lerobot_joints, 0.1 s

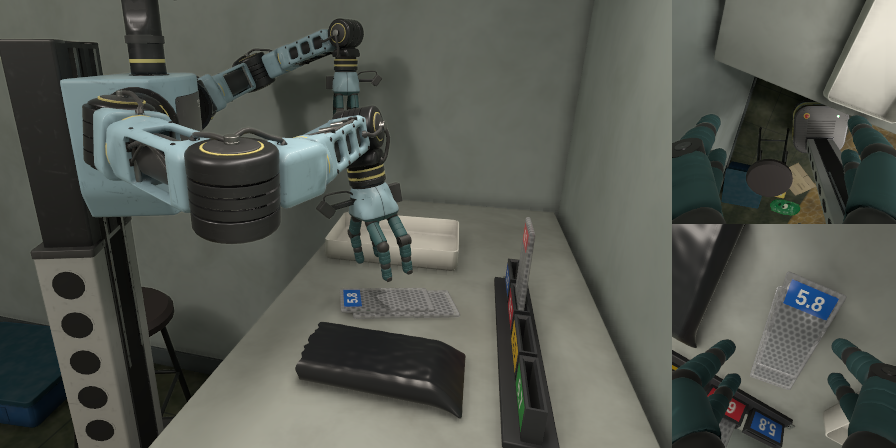R joints 81 56 -81 120 75 -93 -44, 451 -204 89, 19 -8 -98, -28 95 -13, 87, tips 19 -52 131, 19 52 131, -19 52 131, -19 -52 131. L joints 116 63 -93 102 -74 107 -49, 443 300 244, 0 0 -100, 0 -100 0, 112, tips 19 66 131, 19 -66 131, -19 -66 131, -19 66 131. Torso joints 641. Base. Camera 312 -908 412, 8 94 -34, 100 -9 0
{"right_j1.pos": 81.5, "right_j2.pos": 55.6, "right_j3.pos": -81.1, "right_j4.pos": 119.6, "right_j5.pos": 74.9, "right_j6.pos": -93.1, "right_j7.pos": -44.4, "right_grip.pos": 78, "right_thumb_x.pos": 18.6, "right_thumb_y.pos": -51.9, "right_thumb_z.pos": 130.8, "right_index_x.pos": 18.6, "right_index_y.pos": 51.6, "right_index_z.pos": 131.2, "right_middle_x.pos": -18.6, "right_middle_y.pos": 51.7, "right_middle_z.pos": 130.7, "right_ring_x.pos": -18.6, "right_ring_y.pos": -51.5, "right_ring_z.pos": 130.9, "left_j1.pos": 115.8, "left_j2.pos": 63.5, "left_j3.pos": -93.4, "left_j4.pos": 102.4, "left_j5.pos": -74.2, "left_j6.pos": 106.6, "left_j7.pos": -49.1, "left_grip.pos": 100, "left_thumb_x.pos": 18.6, "left_thumb_y.pos": 66.1, "left_thumb_z.pos": 131.0, "left_index_x.pos": 18.6, "left_index_y.pos": -66.1, "left_index_z.pos": 131.1, "left_middle_x.pos": -18.6, "left_middle_y.pos": -66.1, "left_middle_z.pos": 131.1, "left_ring_x.pos": -18.6, "left_ring_y.pos": 66.1, "left_ring_z.pos": 131.0, "t1.pos": 640.8, "forward.pos": 0.0, "left.pos": 0.0, "turn_left.pos": 0.0}

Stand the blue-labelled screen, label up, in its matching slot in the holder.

{"right_j1.pos": 78.9, "right_j2.pos": 54.9, "right_j3.pos": -79.5, "right_j4.pos": 116.5, "right_j5.pos": 81.3, "right_j6.pos": -93.7, "right_j7.pos": -32.7, "right_grip.pos": 78, "right_thumb_x.pos": 18.6, "right_thumb_y.pos": -51.8, "right_thumb_z.pos": 130.8, "right_index_x.pos": 18.6, "right_index_y.pos": 52.1, "right_index_z.pos": 131.1, "right_middle_x.pos": -18.6, "right_middle_y.pos": 51.7, "right_middle_z.pos": 130.6, "right_ring_x.pos": -18.6, "right_ring_y.pos": -52.2, "right_ring_z.pos": 130.8, "left_j1.pos": 115.8, "left_j2.pos": 63.5, "left_j3.pos": -93.4, "left_j4.pos": 102.4, "left_j5.pos": -74.2, "left_j6.pos": 106.6, "left_j7.pos": -49.1, "left_grip.pos": 100, "left_thumb_x.pos": 18.6, "left_thumb_y.pos": 66.1, "left_thumb_z.pos": 131.0, "left_index_x.pos": 18.6, "left_index_y.pos": -66.1, "left_index_z.pos": 131.1, "left_middle_x.pos": -18.6, "left_middle_y.pos": -66.1, "left_middle_z.pos": 131.1, "left_ring_x.pos": -18.6, "left_ring_y.pos": 66.1, "left_ring_z.pos": 131.0, "t1.pos": 640.8, "forward.pos": 0.0, "left.pos": 0.0, "turn_left.pos": 0.0}
